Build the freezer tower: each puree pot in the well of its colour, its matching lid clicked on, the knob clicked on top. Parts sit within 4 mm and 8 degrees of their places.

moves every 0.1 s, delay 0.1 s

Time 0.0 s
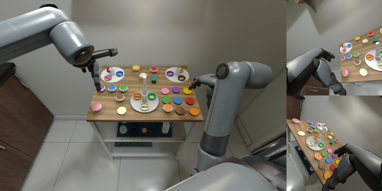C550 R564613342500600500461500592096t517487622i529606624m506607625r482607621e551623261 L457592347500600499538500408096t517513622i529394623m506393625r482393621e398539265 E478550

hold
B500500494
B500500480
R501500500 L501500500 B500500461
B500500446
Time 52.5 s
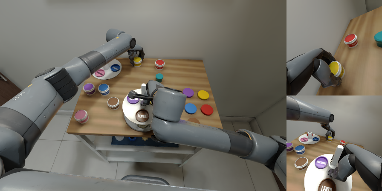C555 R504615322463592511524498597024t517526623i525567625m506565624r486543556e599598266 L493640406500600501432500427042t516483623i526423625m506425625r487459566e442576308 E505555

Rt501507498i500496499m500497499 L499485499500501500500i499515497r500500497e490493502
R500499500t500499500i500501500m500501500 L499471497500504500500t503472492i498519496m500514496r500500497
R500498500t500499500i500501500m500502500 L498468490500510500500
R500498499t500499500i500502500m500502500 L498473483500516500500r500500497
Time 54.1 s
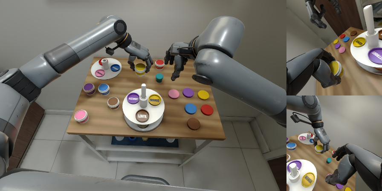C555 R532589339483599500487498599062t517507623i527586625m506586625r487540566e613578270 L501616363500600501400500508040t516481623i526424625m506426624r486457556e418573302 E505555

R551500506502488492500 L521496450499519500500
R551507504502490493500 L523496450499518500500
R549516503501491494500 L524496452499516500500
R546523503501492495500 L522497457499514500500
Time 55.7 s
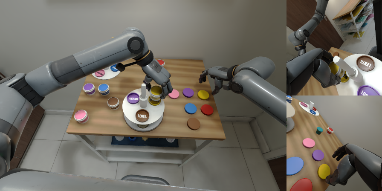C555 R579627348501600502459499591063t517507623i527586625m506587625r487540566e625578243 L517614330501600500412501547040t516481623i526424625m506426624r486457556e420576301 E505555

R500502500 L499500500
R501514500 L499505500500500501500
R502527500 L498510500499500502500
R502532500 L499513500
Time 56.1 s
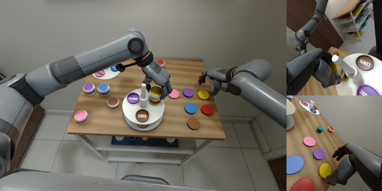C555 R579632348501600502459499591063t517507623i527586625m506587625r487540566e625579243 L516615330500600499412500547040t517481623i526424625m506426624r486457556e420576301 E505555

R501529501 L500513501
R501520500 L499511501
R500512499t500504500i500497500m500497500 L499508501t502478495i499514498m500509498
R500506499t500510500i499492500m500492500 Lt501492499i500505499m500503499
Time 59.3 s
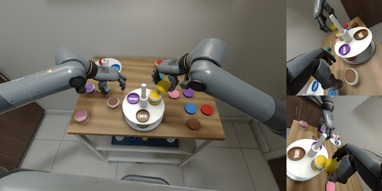C555 R522607333500600502424499564047t516515624i526579625m506578624r487542556e613583266 L470623339497600507410500456062t517493623i527414625m506414624r487460567e384567267 E505555

R484495491500494500500 L496512490502482501500
R493498496 L500509489501482501500
L503507490501484501500
L504504493501488501500
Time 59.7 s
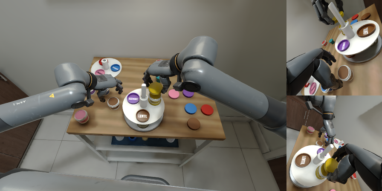C555 R516605329500600502419499558047t517515624i527579625m506578624r486543556e609583270 L468627335493599508425500434062t517493623i527414625m506414624r487460567e383571259 E505555

L503502496501492501500
hold
hold
hold
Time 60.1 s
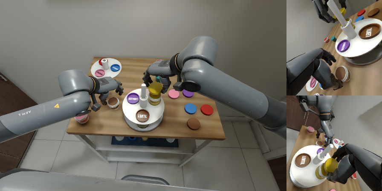C555 R516605329500600502419499558047t517515624i527579625m506578624r486543556e609583270 L469628333491599509432500427062t517493623i527414625m506414624r487460567e384576257 E505555

R501508499500500501500t504535491i498481497m500484496 L499509500
R501516498t504535490i498481496 L499517500
R501519498500500501500 L499521500
R501517499 L499521500500500501500
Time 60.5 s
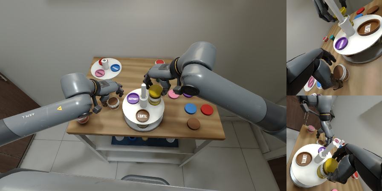C555 R516609329499600502419498558047t517515624i527579625m506578624r486543556e610585268 L468633333491599508432500427062t517493623i527414625m506414624r487460567e385578257 E505555

R501516499 L499517500
R500514500t504537489i498479496m500482495 L500511500t500496500i500503500m500503500
R500514500t504539488i498478496m500481495 L500506500t500491500i499508500m500508500
R500514499t504540487m500481494 Lt500487500i499512500m500512500
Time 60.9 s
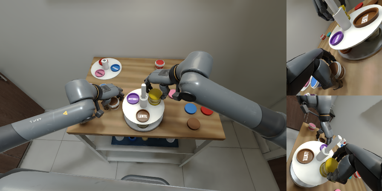C555 R516615329498600503419497558047t516515623i527579625m506578624r486543556e610587266 L468639333491599508432500427059t517491623i527415625m506415624r487460567e386582256 E505555

R500514499 Lt500488500i499512500m500512500
Lt500490500i499510500m500507500
Lt501489498i500506499m500504498r500500499
Lt502473493i499512497m500509496r500500497
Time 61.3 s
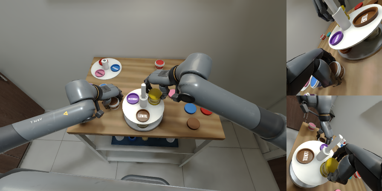C555 R516616330498600504419496558047t515515623i527579625m506578624r486543556e610588266 L468640333491599509432500427043t517484624i526424625m506425625r487460567e386582256 E505555

Lt504461487i499518495m500515494
Lt504464488r500500497
L500501502t505463487i498523494m500520493r500500497
L500501503i498524494r500500497
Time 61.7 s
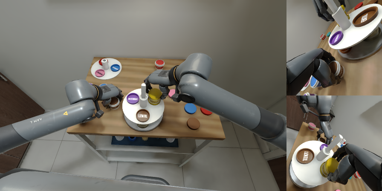C555 R516616330498600504419496558047t515515623i526579625m506578624r486543556e610588266 L468640333490599509432500427039t516480623i526423625m506425624r487460563e386582256 E505555

Lr500500497
Lt505463487m500520494r500500497
hold
Lr500499497
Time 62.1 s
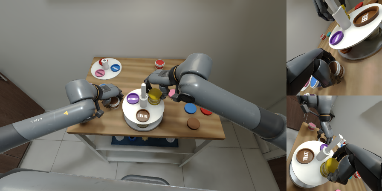C555 R516616330498600504419496558047t515515623i526579625m506578624r486543556e610588266 L468640334491599509432500427039t516480623i526423625m506425624r487459560e386582256 E505555

R500508500t503522496i499489499m500490498 L500493501t505465489i498522495m500518494
R500500500t500499500i500499500m500499500 L500480501t505467490i498521496
R500497500i500501500m500501500 L498466502500502500500t504468491i498520496m500517495r500499499e491476507
R500497500t500499500i500502500m500501500 L497456502500506500500t504469491m500516495e487463509
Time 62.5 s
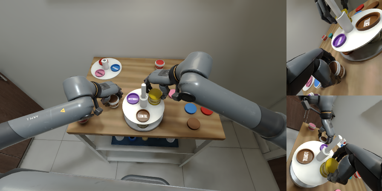C555 R516615329498600503419497558050t515513623i527580625m506579624r486543556e610587266 L468634333491599509431500427040t517480623i526423625m506425624r487459557e386580256 E505555

R500496500t500499500i500502500m500502500 L495457502500511500500t504470491i498519496r500499499
R500494499t500499500i500503500m500502500 L493466502500515500500m500515495
R500487499t501492500i501508500m500509500r500499504 L492476502500517500500t503471492
R502477500500499500500t502494500i501506500m500507500r500497506 L493483502499518500500
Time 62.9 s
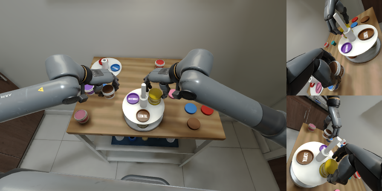C555 R516613329499600502419498558054t515511623i527583625m506581624r486543556e610587267 L465617335492599511420500441040t517481623i526423625m506426624r486457556e380563259 E505555

R510469500500496500500t502496500i500503500m500504500r500497507 L494488501499518500500
R523467500500492499500i500499500r500499506 L496491500500518500500
R535473498500487499500r500500504 L497493498500517500500
R542484495500484499500r500500503 L499495496500517500500
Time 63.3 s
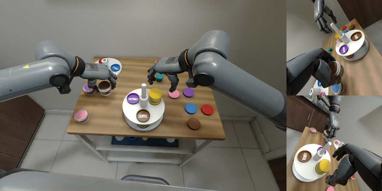C555 R523600329499600503414498551064t517506623i527587625m506587624r487540564e613580267 L463612335495599512406500465040t517481623i526423625m506426624r486457556e380552260 E505555

R545498491501484499500 L501497494500518500500
R545510488501484499500 L503498493500518500500
R541520484500485499500 L505500490499518500500
R536528481500487499500 L508502488499518500500
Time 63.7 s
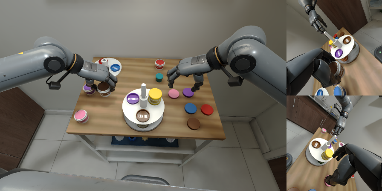C555 R541600325499600504404498529064t517506623i527587625m506587624r487540566e623573256 L464611332499599513400500491040t517481623i526423625m506426624r486457556e380552262 E505555

R531534480500489499500 L513503485500517500500
R527537479500491499500 L518505481500517500500
R522538478500493499500 L526505476500517500500
R517538479500495499500 L534506472500515500500
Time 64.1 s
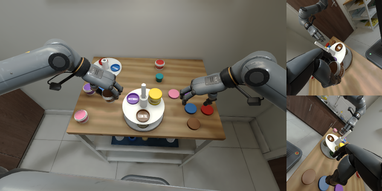C555 R554615316499600505401498514064t517506623i527587625m506587624r487540566e628573241 L471613325503599512402501518040t517481623i526423625m506426624r486457556e382558265 E505555

R512532483500497500500 L540505472500512500500
R507522488 L543504474499508500500
R503512493 L545501479499505500500
R501505497 L545498485500503500500
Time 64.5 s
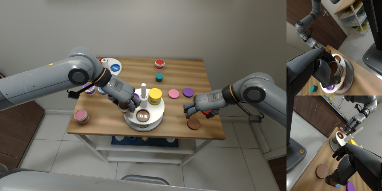C555 R559627309499600505401498510064t517506623i527587625m506587624r487540566e628573232 L488615313504599511406500533040t517481623i526423625m506426624r486457556e387567273 E505555

L537496491
L525496497
L514497500
L505498500
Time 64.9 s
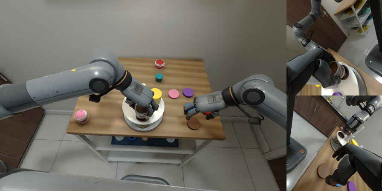C555 R559628309499600505401498510064t517506623i527587625m506587624r487540566e628573231 L503613310504599511406500535040t517481623i526423625m506426624r486457556e396574283 E505555

hold
hold
hold
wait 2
L500499499
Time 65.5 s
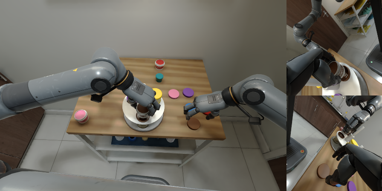C555 R559628309499600505401498510064t517506623i527587625m506587624r487540566e628573231 L503613310505599511406500535040t517481623i526423625m506426624r486457556e397575284 E505555

L500499498
hold
hold
hold
R500514500 L500506501498500499500
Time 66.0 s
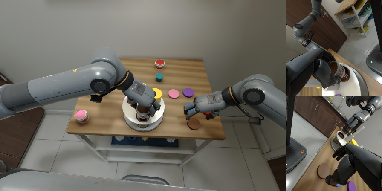C555 R559627309499600505401498510064t517506623i527587625m506587624r487540566e628573231 L503613310505599511406500535040t517481623i526423625m506426624r486457556e397575284 E505555

R500528500 L499511502497500499500
R501533501 L499513502497500499500
R501529501 L499513501
R500521500 L499510500
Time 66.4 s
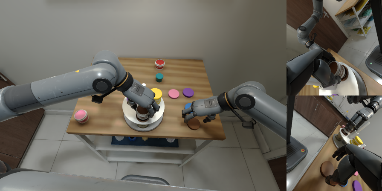C555 R559637309499600505400498510064t517506623i527587625m506587624r487540566e627577231 L503617310506600508406503535040t517481623i526423625m506426624r486457556e397577283 E505555

R500511499t500505500i500498500m500497500 L499507500t503478495i499514497m500511497
R500505499t500510500i499492500m500492500 Lt501493499i500505499m500504499
Rt500513501i499488500m500488501 L500500500t500501500i500499500m500499500
Rm500490500 Lt500501500
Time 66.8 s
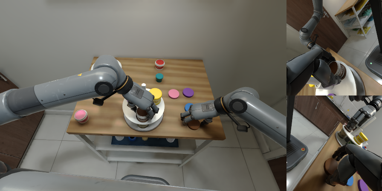C555 R559643310499600505401498510061t516507623i527586625m506584624r487540566e626580231 L503620310506600508406503535041t517481623i526423625m506425624r486457556e398578282 E505555

R501504500t501505500i500495500m500495500 Lt500501500i500498500m500498500
Lt500501500i500498500m500498500
Rt502517498i500493499m500493498r500501498 Lt500506500i501494500m500494500r500501502
Rt502528495i499488498m500488496r500500497 Lt500511500i501491500m500490500r500501505
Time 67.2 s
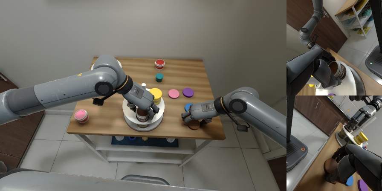C555 R559643310499600505400499510050t516511624i526579625m506577625r487540566e626580231 L503620310506600508406503535045t517484623i527421625m506423625r486457556e398578283 E505555

Rt503532494i499486498m500487496 Lt500509500i501493500m500492500r500503506
Rt503533493i499484497m500485496r500500497 Lt500505500i500498500r500502506
Rr500500497 Lt500501500r500501505
Ri499484497 Lr500500504
